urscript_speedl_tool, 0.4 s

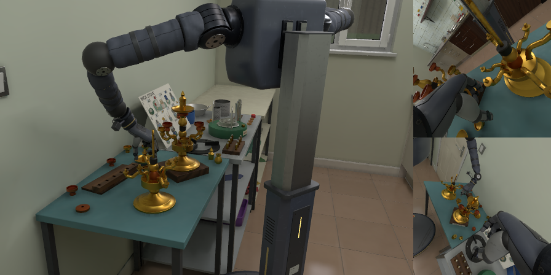R 182 167 1543, 0 100 0, -96 0 -28, 25, tips 15 19 124, 15 74 125, 6 44 74, -10 40 66, -21 40 59. L -225 521 1246, -4 99 14, -100 -3 -5, 39, tips 15 -13 127, 16 -84 128, 5 -50 101, -10 -40 66, -22 -39 59. Base. Camera 656, 1 33 94, 100 -3 0

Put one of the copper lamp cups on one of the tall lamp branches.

speedl(in_tool([0.000, 0.000, 0.000, 0.00, 0.00, 0.00]), a=5) # right
rq_move(191) # right
set_thumb([0.000, 0.000, 0.000]) # right
set_index([0.000, 0.000, 0.000]) # right
set_middle([0.000, 0.000, 0.000]) # right
set_ring([0.000, 0.000, 0.000]) # right
set_little([0.000, 0.000, 0.000]) # right
speedl(in_tool([0.000, 0.000, 0.000, 0.00, 0.00, 0.00]), a=5) # left
rq_move(0) # left
set_thumb([0.000, 0.027, -0.006]) # left
set_index([0.016, -0.023, -0.007]) # left
set_middle([0.006, -0.087, 0.016]) # left
set_ring([0.000, 0.000, 0.000]) # left
set_little([0.000, 0.000, 0.000]) # left
set_base([0.000, 0.000, 0.000])
